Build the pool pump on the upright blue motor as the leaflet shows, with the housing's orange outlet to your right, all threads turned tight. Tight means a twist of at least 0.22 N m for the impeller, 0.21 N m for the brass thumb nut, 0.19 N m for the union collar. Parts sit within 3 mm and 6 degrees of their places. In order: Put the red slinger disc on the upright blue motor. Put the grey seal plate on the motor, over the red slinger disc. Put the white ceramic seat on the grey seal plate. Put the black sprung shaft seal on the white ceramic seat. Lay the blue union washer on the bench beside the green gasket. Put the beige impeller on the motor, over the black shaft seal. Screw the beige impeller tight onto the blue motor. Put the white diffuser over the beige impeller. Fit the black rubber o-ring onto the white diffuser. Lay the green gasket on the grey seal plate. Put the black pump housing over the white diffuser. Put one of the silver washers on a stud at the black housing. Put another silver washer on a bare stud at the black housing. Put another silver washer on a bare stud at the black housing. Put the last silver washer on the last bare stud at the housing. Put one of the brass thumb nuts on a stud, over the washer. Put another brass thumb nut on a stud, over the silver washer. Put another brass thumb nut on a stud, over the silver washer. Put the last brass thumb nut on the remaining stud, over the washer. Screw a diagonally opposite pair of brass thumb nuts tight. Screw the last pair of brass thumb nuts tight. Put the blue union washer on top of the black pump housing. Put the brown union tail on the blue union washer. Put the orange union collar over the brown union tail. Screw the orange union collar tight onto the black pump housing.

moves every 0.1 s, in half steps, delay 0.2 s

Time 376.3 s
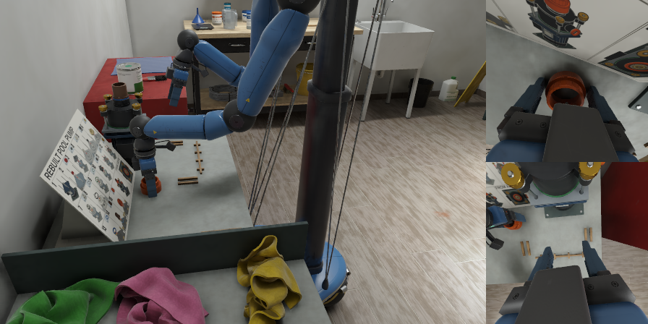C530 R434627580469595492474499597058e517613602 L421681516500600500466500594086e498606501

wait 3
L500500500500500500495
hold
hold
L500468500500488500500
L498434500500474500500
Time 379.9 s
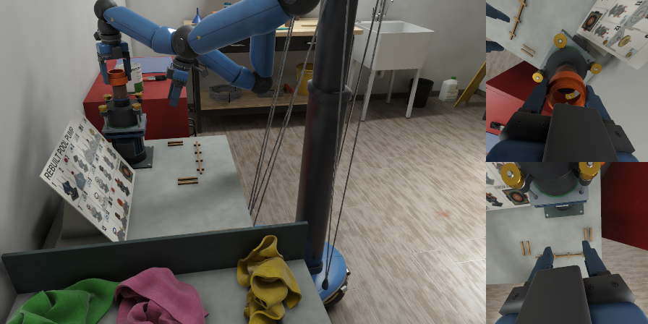C530 R434627580469595492474500597058e517613602 L390603569499600500418499442069e459561533

L500498500
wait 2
L502500500
L502504500
L502508498
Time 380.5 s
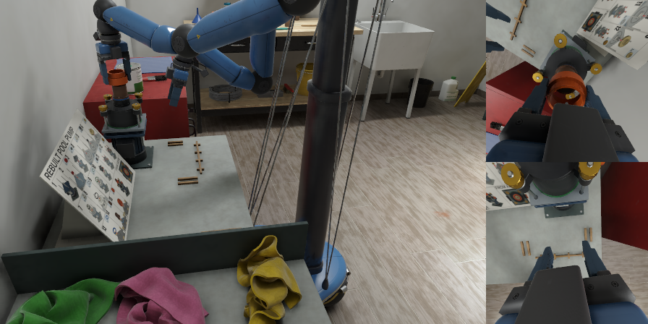C530 R434627580469595492474499597058e517613602 L390603569500600500418500442069e459560533

L502510498
L502510500
L500510500
L500512500
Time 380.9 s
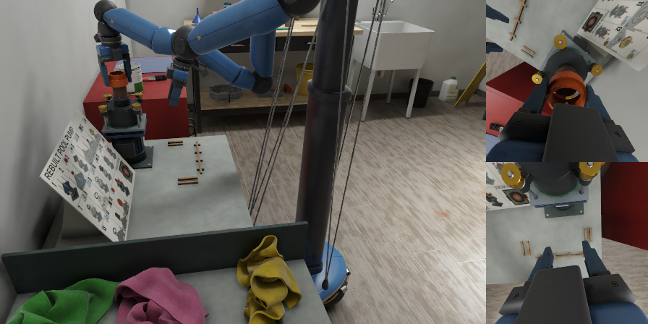C530 R434627580469595492474499597058e517613602 L390605569500600500418500442069e460562533

L500510500
L502510500
L502510500
L500510500
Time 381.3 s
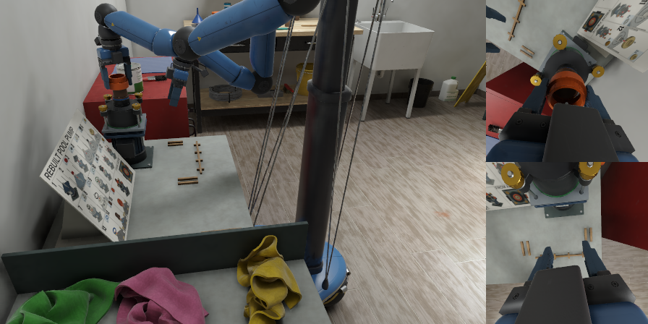C530 R434627580469595492474499597058e517613602 L390608569500600500418500442069e460562533

L500512500
L500510500
L500510500
L500510500
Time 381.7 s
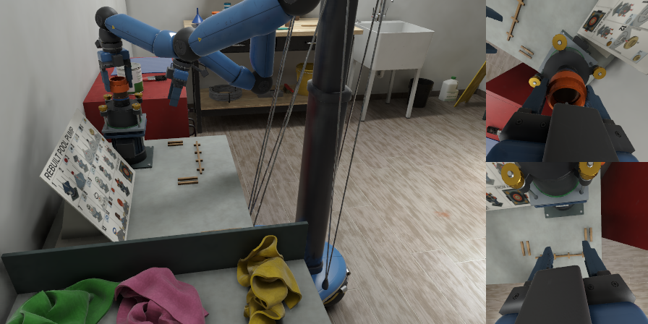C530 R434627580469595492474499597058e517613602 L390611569500600500418500442069e460563533

L502512500
L502510500
L500510500
L500510500
